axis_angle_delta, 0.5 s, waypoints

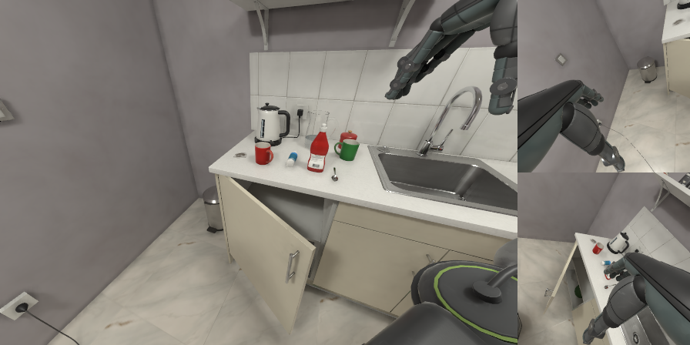R 289 -422 1303, 0 0 -100, 100 0 0, 114, tips 18 -13 147, 25 124 148, 5 125 149, -15 125 145, -33 123 122. L 439 404 1202, 0 0 -100, -100 0 0, 114, tips 18 13 147, 25 -124 148, 5 -124 149, -15 -125 145, -33 -123 122. Camera 133 -37 1345, 77 -35 -53, -41 -91 0

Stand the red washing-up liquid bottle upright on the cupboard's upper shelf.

right position: 6.8 -3.0 -2.1; rotation: 0.67 0.56 -0.48 9.0; gripper: 9.2; thumb: 0.0 1.5 0.1; index: 0.0 -1.5 0.1; middle: 0.0 -1.6 0.0; ring: 0.0 -1.5 0.0; little: 0.0 -0.8 0.5
left position: 0.1 0.0 0.0
